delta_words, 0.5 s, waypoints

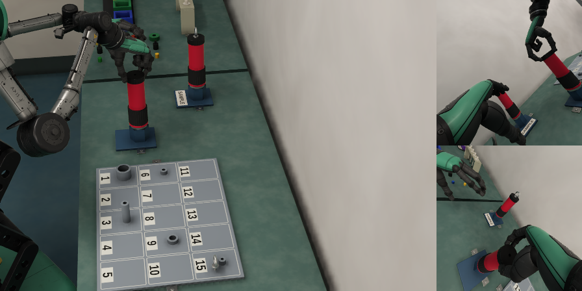R -233 978 1731, 4 100 -1, 75 -2 66, 42, tips 16 17 124, 24 72 125, 6 75 125, -10 43 56, -22 42 51. L -278 1028 1958, 64 70 -32, -63 71 31, 96, tips 15 12 123, 21 -106 124, 4 -106 125, -12 -107 122, -28 -104 102. Base. Camera 1184, 0 58 82, 100 0 0

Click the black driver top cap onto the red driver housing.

R up 1 open 7t500496500i500504500m500504500r500500500l501500501 L left 1 B500500500
